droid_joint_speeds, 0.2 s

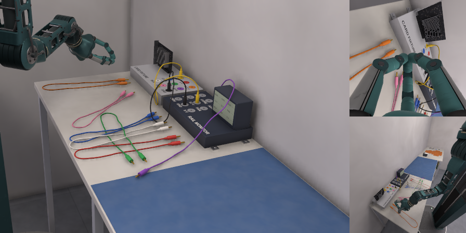R joints -23 -7 107 1 -56 81, 502 83 105, 80 -33 -50, -2 -85 53, 0, tips 0 -8 154, 7 4 154, -7 4 154. Torso joints 779. Base. Camera -589 -1072 677, 71 54 -45, 63 -77 6

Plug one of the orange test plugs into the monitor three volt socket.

[0.08, 0.27, -0.43, 0.13, 0.01, 0.89, 1.00, 0.000, 0.005, -0.001, -0.006, -0.006, -0.001, 0.009, -0.004, -0.003, 0.000, 0.000, 0.000, 0.00]
